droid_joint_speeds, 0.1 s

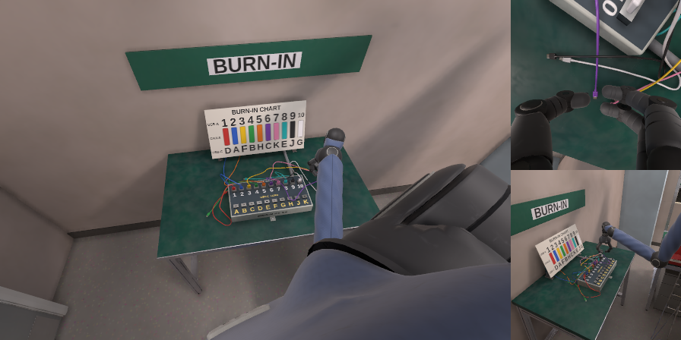R joints 7 9 44 95 10 -105 -57, 519 -722 44, 3 0 -100, 100 3 3, 16, tips 0 -20 159, 15 18 160, -15 18 161. Torso joints 941. Base. Head -35 50. Camera 118 -52 952, 52 -36 -77, -57 -82 0

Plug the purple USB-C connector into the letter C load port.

[0.00, -0.02, 0.02, -0.08, -0.01, 0.10, -0.01, 0.89, 0.000, 0.000, 0.000, 0.000, 0.000, 0.000, 0.000, 0.000, 0.000, 0.000, 0.000, 0.000, 0.00, 0.00, 0.00]
